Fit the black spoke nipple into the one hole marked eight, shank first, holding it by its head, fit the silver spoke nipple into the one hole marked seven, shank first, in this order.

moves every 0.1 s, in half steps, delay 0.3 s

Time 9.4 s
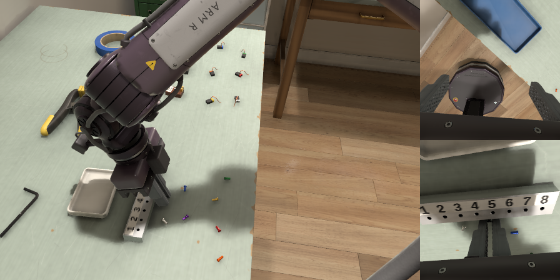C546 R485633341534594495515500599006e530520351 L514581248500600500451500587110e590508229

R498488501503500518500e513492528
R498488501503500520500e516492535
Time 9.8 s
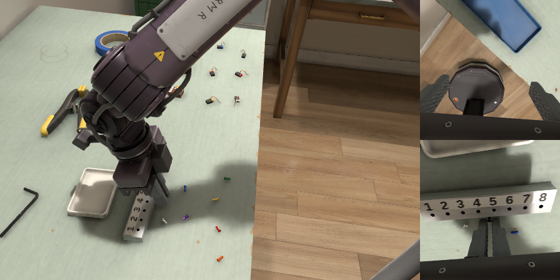C546 R484632341527596496514500599006e531517353 L514581248500600500451500587110e590508229

R497494500503500518500e512500526
R500496500501500512500
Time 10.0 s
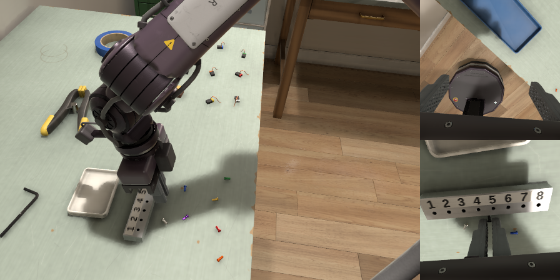C546 R484631342519598497514500599006e534516357 L514581248500600500451500587110e590508229

R500494500502500506500
R502490499
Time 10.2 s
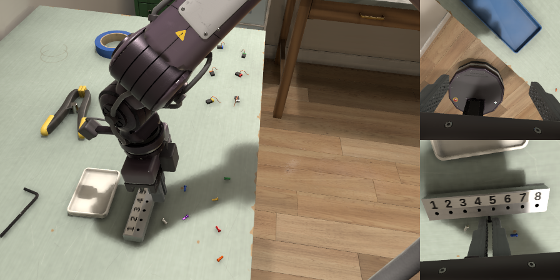C546 R483630342511599498514500599006e536515361 L514581248500600500451500587110e590508229

R503486500
R504486515498500497500
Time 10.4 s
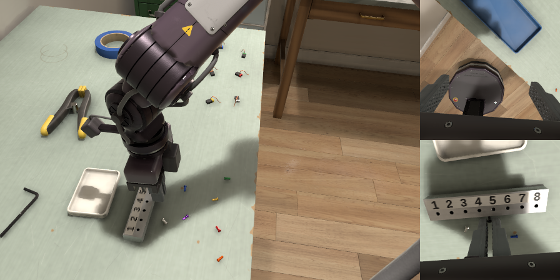C546 R483630342508600499514500599006e537515364 L514581248500600500451500587110e589508229

R503488530498500494500
R501494544498500491500
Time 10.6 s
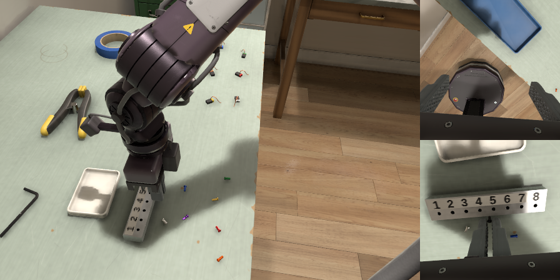C546 R482629342507600500514500599006e538514364 L514581248500600500451500587110e589508229

R500498550499500488500
R499500543499500488500
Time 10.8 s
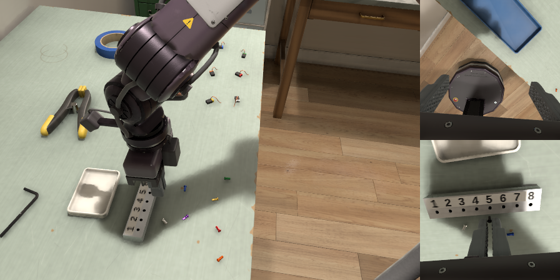C546 R483628344509600499514500599006e538514365 L514581248500600500451500587110e589508229

R499500533500500490500
R501500519
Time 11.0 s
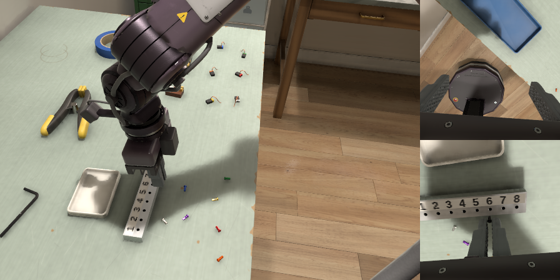C546 R482628348511599498514500599006e538514365 L514581248500600500451500587110e589508229

R504500509
R504498505
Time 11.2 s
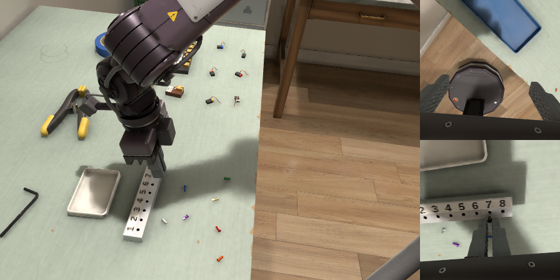C546 R482628354517599497514500599006e537515364 L514581248500600500451500587110e589508229

hold
hold
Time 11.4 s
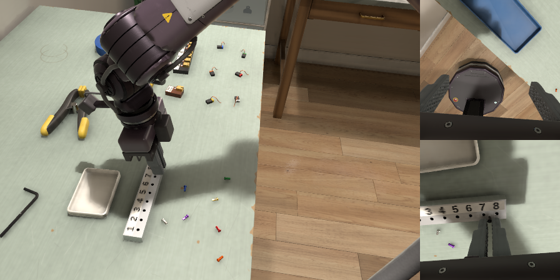C546 R482628355518598498514500599006e536516364 L514581248500600500451500587110e590508229

hold
hold
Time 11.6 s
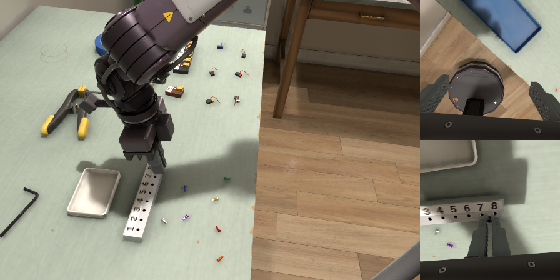C546 R482628356518598498514500599006e536516364 L514581248500600500451500587110e590508228

R503498500501500502504
R502498503500500503500
R502498506501500504500
R503498508501500504500
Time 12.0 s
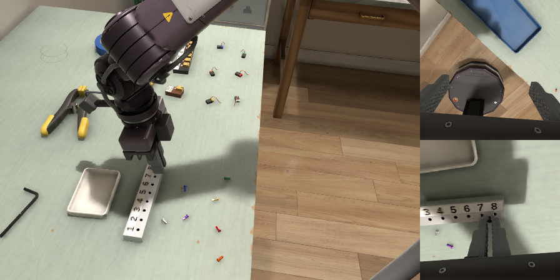C546 R482628356518598498514500599006e536516364 L514581248500600500451500587110e590508229

R502498506501500504500
R501498504501500504500
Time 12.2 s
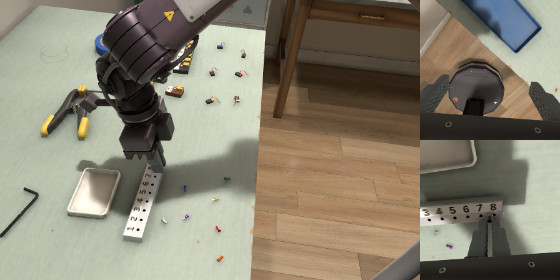C546 R481628356517599498514500599006e537516364 L514581248500600500451500587110e590508229

R502498503501500504500
hold
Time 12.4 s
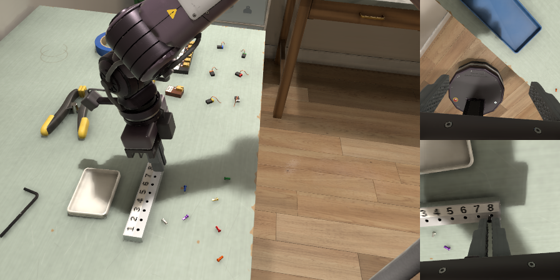C546 R481628357515599498514500599005e537516365 L514581248500600500451500587110e590508229

hold
R504500499
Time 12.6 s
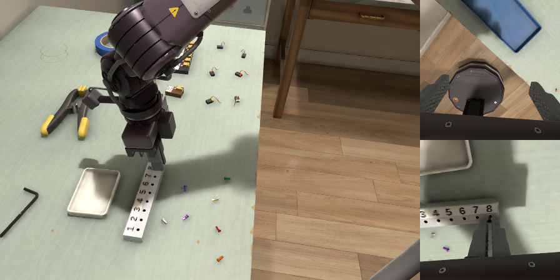C546 R481628358514599498514500599005e538515366 L514581248500600500451500587110e589508229

hold
R504500499
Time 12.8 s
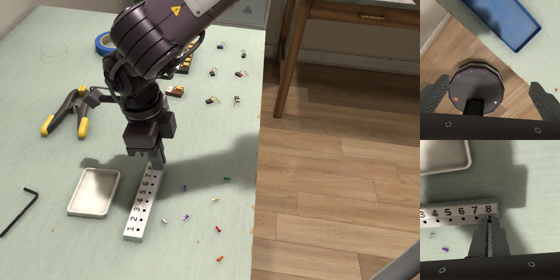C546 R481629358513599499514500599005e538515367 L514581248500600500451500587110e589508229

R504500499
R504502499
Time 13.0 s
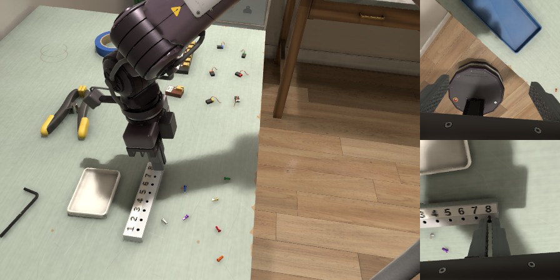C546 R481629358513599499514500599005e538515367 L514581248500600500451500587110e589508229

R504502499
hold
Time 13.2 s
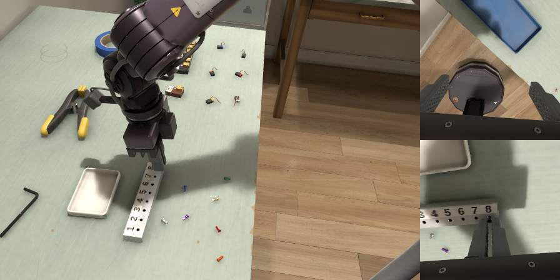C546 R481629358513599499514500599005e538515367 L514581248500600500451500587110e589508229

R503500500
hold
